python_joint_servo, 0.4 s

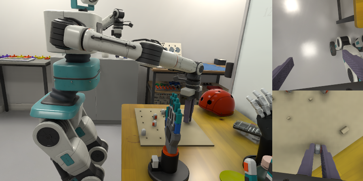R joints 80 12 -98 52 -91 77 86, 586 -113 26, -1 0 -100, 72 70 0, 17. L joints 108 101 -74 139 -65 114 -138, 220 380 275, 0 0 -100, 0 -100 0, 128. Torso joints 325. Base. Camera 265 -973 432, 7 95 -29, 100 -5 5
right.servo_j([1.402, 0.212, -1.705, 0.903, -1.592, 1.340, 1.504])
right.gripper.move(0.017)
left.servo_j([1.880, 1.769, -1.283, 2.423, -1.142, 1.995, -2.403])
left.gripper.move(0.128)
torso.move(0.325)
base.move(0.000, 0.000, 0.000)

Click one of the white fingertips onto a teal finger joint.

right.servo_j([1.533, 0.385, -1.668, 1.153, -1.556, 1.450, 1.314])
right.gripper.move(0.000)
left.servo_j([1.880, 1.769, -1.283, 2.424, -1.141, 1.995, -2.401])
